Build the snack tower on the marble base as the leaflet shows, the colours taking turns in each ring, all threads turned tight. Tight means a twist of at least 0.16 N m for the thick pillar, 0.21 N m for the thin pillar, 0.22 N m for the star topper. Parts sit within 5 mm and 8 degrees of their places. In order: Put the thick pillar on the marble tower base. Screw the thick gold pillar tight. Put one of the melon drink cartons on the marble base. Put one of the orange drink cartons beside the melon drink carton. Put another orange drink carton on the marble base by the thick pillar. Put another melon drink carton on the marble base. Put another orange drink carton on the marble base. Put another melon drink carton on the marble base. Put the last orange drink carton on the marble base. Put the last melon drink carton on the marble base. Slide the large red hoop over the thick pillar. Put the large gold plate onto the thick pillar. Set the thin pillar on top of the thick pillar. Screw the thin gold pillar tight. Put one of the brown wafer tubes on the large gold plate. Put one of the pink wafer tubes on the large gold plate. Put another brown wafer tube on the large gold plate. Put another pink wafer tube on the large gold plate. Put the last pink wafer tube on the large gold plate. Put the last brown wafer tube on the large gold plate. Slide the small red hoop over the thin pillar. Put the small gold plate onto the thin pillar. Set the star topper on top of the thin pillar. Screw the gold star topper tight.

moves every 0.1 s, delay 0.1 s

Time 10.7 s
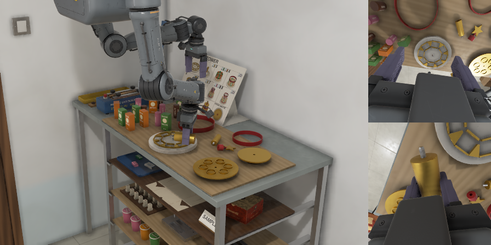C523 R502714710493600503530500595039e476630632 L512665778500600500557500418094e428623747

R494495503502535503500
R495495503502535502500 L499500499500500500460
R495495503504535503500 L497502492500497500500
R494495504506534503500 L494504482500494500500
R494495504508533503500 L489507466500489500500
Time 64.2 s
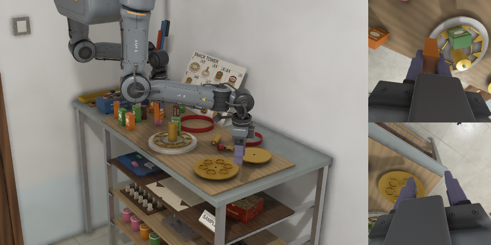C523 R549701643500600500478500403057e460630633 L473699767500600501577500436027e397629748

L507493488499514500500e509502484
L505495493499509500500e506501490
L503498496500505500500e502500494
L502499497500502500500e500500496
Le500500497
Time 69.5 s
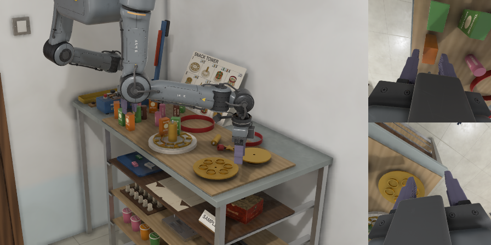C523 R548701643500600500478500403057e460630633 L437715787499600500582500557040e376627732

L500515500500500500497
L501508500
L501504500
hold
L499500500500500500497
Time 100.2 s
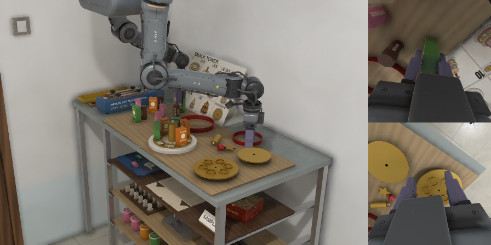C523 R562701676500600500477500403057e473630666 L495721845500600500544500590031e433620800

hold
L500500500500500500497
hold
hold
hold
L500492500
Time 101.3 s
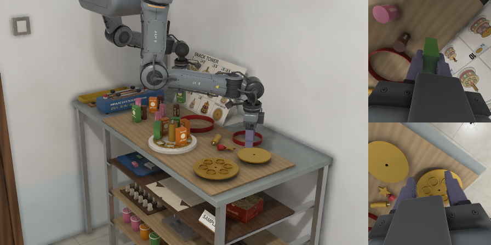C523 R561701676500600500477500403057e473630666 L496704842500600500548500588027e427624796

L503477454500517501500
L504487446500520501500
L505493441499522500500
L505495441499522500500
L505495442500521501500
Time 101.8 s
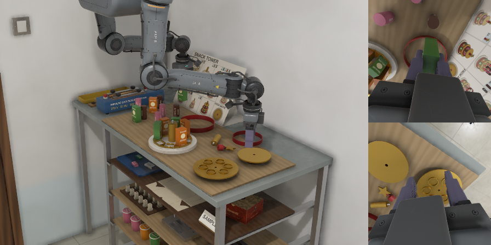C523 R561701676500600500477500403057e473630666 L498694814500600500576500565027e421629779

L505495442500521501500e495502485
L504495442499521500500e497501486
L505495442499521500500
L505496442499521500500
L505495442499522500500
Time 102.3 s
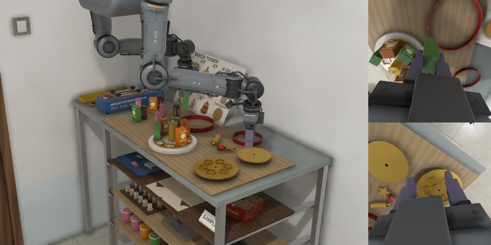C523 R561701676500600500477500403057e473630666 L500692785500600501594500534027e417630770

L504495443500521500500
L505495444500520500500
L504497450499518500500
L504500457499516500500
L503503469500512500500
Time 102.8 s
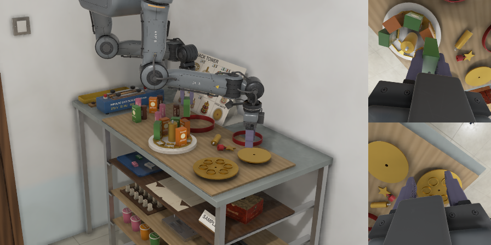C523 R562701676500600500477500403057e473630666 L503690752500600500600500492027e419630766

L502506480500507500500
L500509491499503500500
L500510498
L500507500
L500503500500500500500
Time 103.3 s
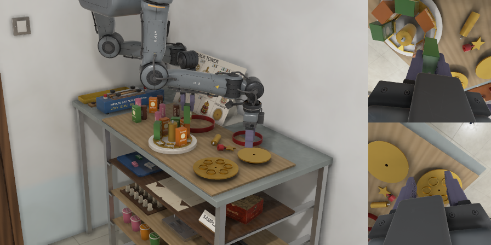C523 R561701676500600500477500403057e473630666 L503694744500600500598500482027e422629768

hold
L500501501
hold
hold
L501509500e507499509
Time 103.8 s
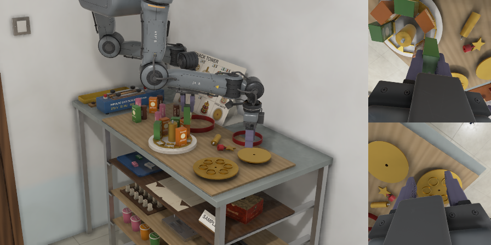C523 R562701676500600500477500403057e473630666 L503695744500600500598500482027e423629769

L501520500
L500529501
L499534500
L500531501
L500525500
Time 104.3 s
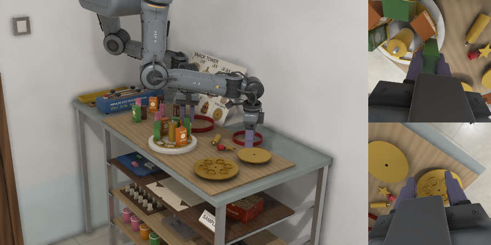C523 R561701676500600500477500403057e473630666 L503709745500600500598500482027e428628777

L500518500
L500512500
L500507500
L500504500
hold
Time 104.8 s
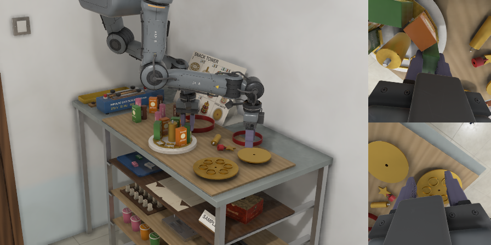C523 R562701676500600500477500403057e473630666 L503716745500600500598500482027e431627779

L500500500
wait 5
L499500499
hold
hold
hold
L500500500500500500508
hold
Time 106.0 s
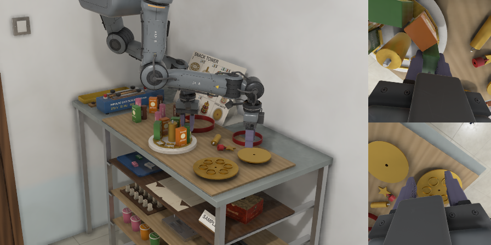C523 R562701676500600500477500403057e473630666 L503717744500600500598500482027e431627779

hold
hold
L500496500
L500489500e499500501
L500480500
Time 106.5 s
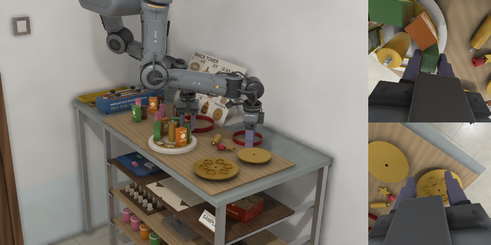C523 R562701676500600500477500403057e473630666 L503715744500600500598500482035e431627779

L501469500
L500466499
L500472500
L500480501
L500486500
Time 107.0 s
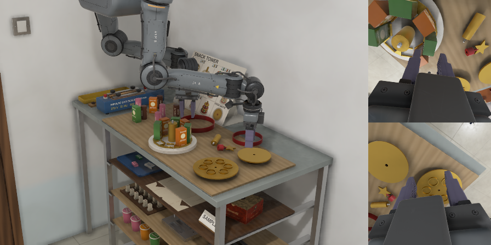C523 R562701676500600500477500403057e473630666 L503700744500600500598500482035e425629775

L501492500
L500496500
hold
hold
hold
B499499500
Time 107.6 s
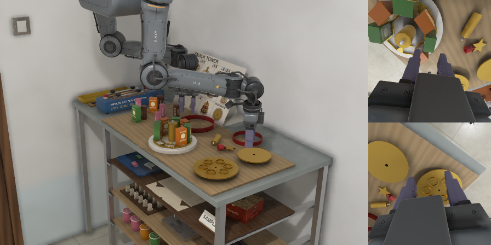C523 R561701676500600500477500403057e473630666 L503697744500600500598500482035e424629771

B491495500
B479488500
B468481501
B465479501
B471483500
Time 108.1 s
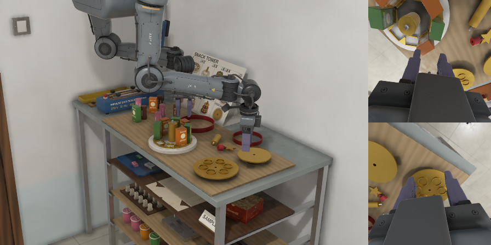C523 R557701666500600500477500403057e469630658 L498697734500600500598500482035e420629762

B485491500
hold
hold
hold
hold
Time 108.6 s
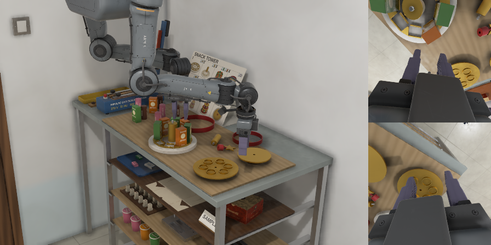C523 R554701660500600500477500403057e465630650 L496697728500600500598500482035e416629754

hold
hold
L497501508500503500505
L494502519500507500500
L489503535500512500500
L486504548500517500500
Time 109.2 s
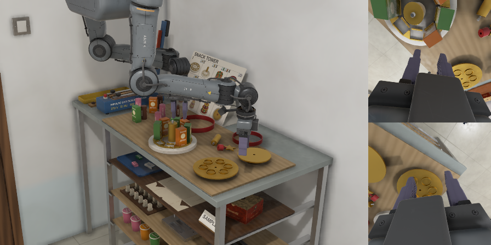C523 R554701660500600500477500403057e465630650 L494697732500600500597500477035e415629756

L483505555500519500500e488499522
L482505557500520500500e490497528
L483504558500521500500e488496526
L483504558500520501500e488495527
L482505557500520501500
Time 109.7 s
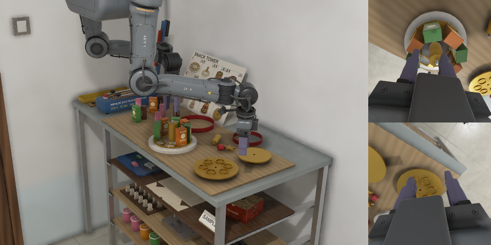C523 R554701660500600500477500403057e465630650 L485699761501600500583499444040e407628768

L483505558501520500500
L482505558501520500500
L482505557500521500500
L483505557500520500500
L483505557500520500500
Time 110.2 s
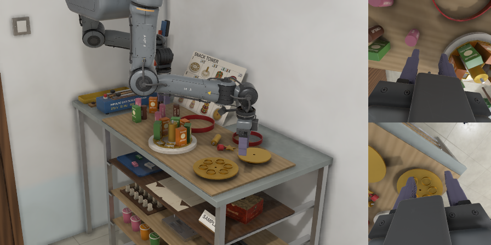C523 R554701660500600500477500403057e465630650 L476702790500600500558500419040e401621789

L483504556500521500500
L483504557500520500500
L483504556500520500500
L484504552500519500500
L487503544500515500500
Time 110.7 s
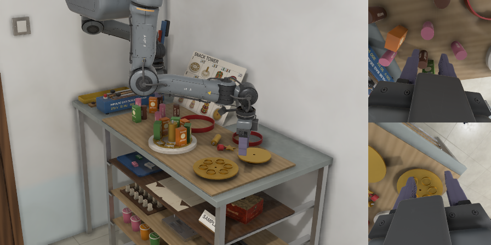C523 R554701660500600500477500403057e465630650 L466705825500600500519500402040e398611805

L490503533501512500500
L493502522501509500500
L495501513500505500500
L498501508500502500500
L499501504500501500500
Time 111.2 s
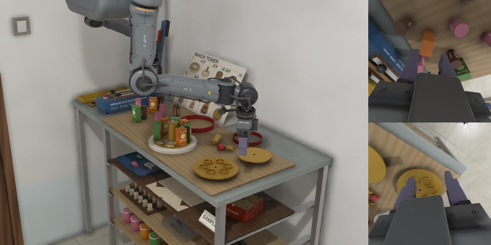C523 R554701660500600500477500403057e465630650 L461706841500600500499500400040e400605811

hold
hold
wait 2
L501500500
hold
hold
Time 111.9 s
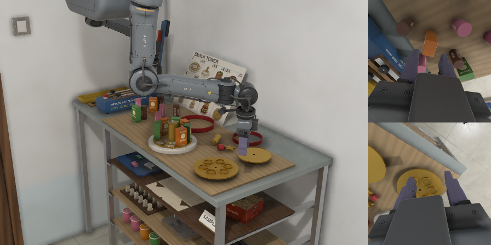C523 R554701660500600500477500403057e465630650 L461706843500600500497500400040e401605811

hold
L499508500500502500500
L499518500500504500500
L500525499
L500528500
L500523500501500500500
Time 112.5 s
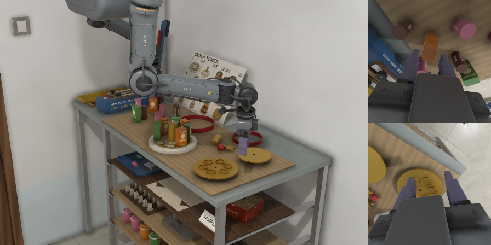C523 R554701660500600500477500403057e465630650 L460713843500600500494500400040e404606810

L500514501501500500497
L499508501
L500505500
hold
hold
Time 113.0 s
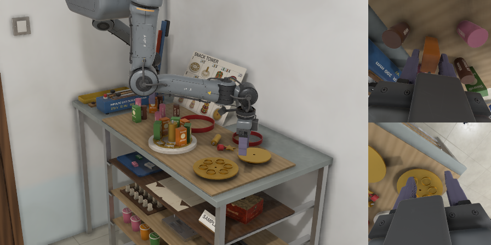C523 R554701660500600500477500403057e465630650 L460721843500600500494500400040e410608808

L500499500500500500497
hold
L500500500500500500497
hold
L500500500500500500497
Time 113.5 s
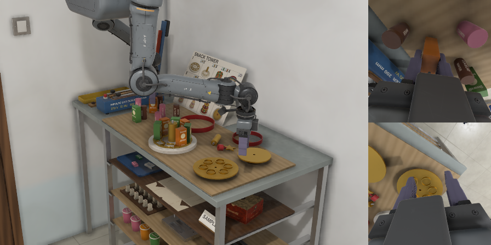C523 R554701660500600500477500403057e465630650 L460721843500600500494500400031e410608808

hold
L500500500500500500497
hold
hold
hold
L500491500
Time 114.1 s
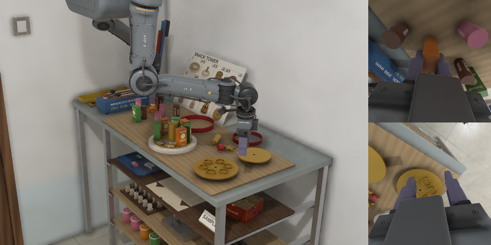C523 R554701660500600500477500403057e465630650 L460721843500600500494500400027e410608808

L500479499
L500463497500501500500
L501452489500503500500
L503454476500506500500
L505464461499509500500
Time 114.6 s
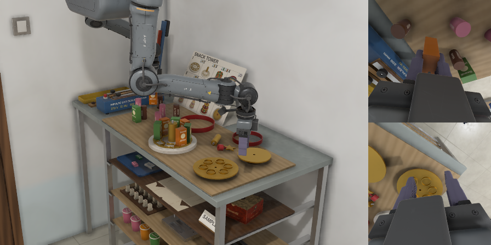C523 R554701660500600500477500403057e465630650 L461706841500600501492501400027e399605811

L506477449499512500500
L507487442500515500500
L508493439500515500500e499506494
L508493439499515500500e507499503
L508493440499515500500e514492510
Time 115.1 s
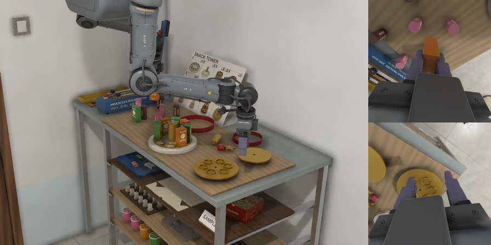C523 R554701660500600500477500403057e465630650 L464694813500600501469501405027e392606809

L507493440499515500500e522491511
L507493440499515501500e529492509
L507493440500515501500e537493506
L508493440500515500500e543494503
L508493440499515500500e549494499
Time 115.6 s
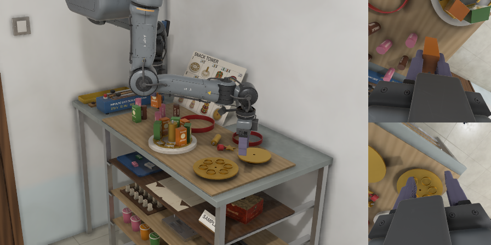C523 R554701660500600500477500403057e465630650 L468690780500600501443501418027e406602814

L507493440499515500500e556493493
L507494441500515500500e561491487
L506497446500513501500e560490481
L505501454500511501500e552490478
L503508469500508501500e535493482
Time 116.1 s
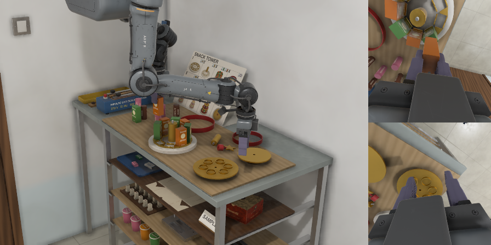C523 R554701660500600500477500403057e465630649 L472687747500600501422501437027e436598808

L501514483499505500500e516499488
L500515493
L500513498
L500509500500500500500
L500504500
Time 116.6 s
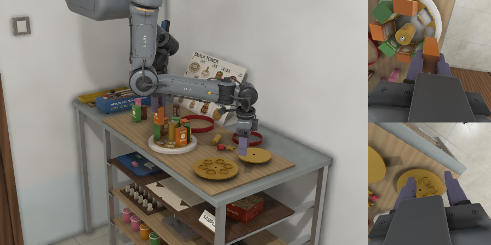C523 R554701660500600500477500403057e465630650 L473693738500600500417500444027e445598802

hold
hold
L501509501
L502520501
L501529500
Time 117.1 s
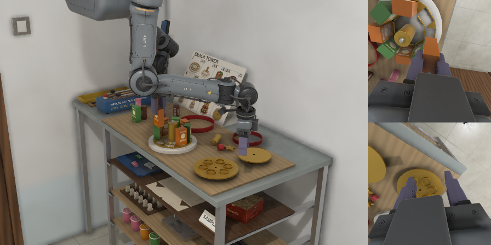C523 R554701660500600500477500403057e465630650 L473696738500600500417500444027e445599801

L500534499
L500531500
L500525501
L500518501e502504493
L500512499
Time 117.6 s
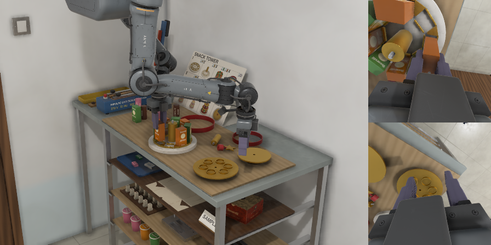C523 R554701660500600500477500403057e465630650 L473711738500600501417500443027e443605796

L501507500
L499504501
L500501500
hold
hold
L500501500500500500508
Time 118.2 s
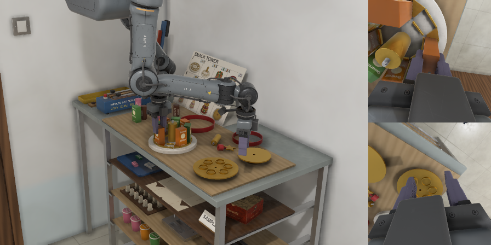C523 R554701660500600500477500403057e465630650 L473717738500600500417500444027e444605795

hold
hold
hold
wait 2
L500495500
L500486500
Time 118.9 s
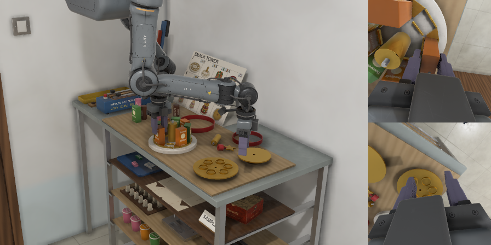C523 R554701660500600500477500403057e465630650 L473717738500600500417500444035e444606794

L500478501500499500500
L499472503500497500500
L496475508500489500500
L492485518500478501500
L488494528500466501500e474498521
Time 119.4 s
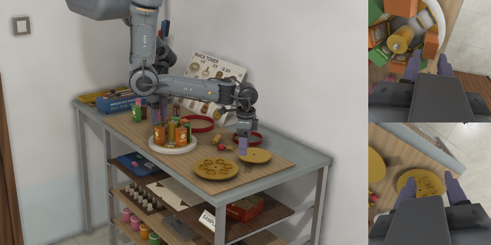C523 R554701660500600500477500403057e465630650 L473706739500600500420500440035e441603800

L485499535500457500500e465498523
L483501539500453500500e458498522
L483502540500451500500e457497520
L484502539500451500500e458496517
L483502539500452500500e460495514
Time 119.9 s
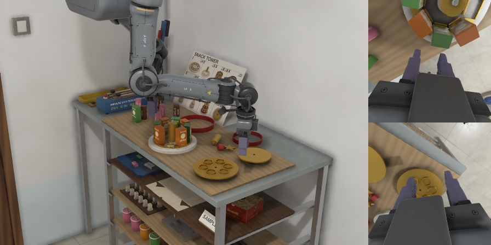C523 R554701660500600500477500403057e465630650 L465704759499600500492500400035e422601812

L483502540500452500500e461493512
L483502540500451500500e464492510
L484502539500451499500e466491508
L484502539500452499500e469490507
L483501539500452500500
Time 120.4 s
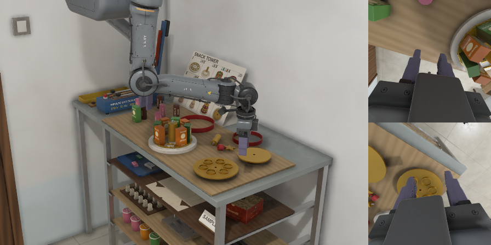C523 R554701660500600500477500403057e465630650 L455705781500600500576500435035e401597818

L483501540500451500500
L486502534500458500500e476496499
L491501524500470500500e475508489
L494501517500478500500e471519477
L493501515501480500500e471524470
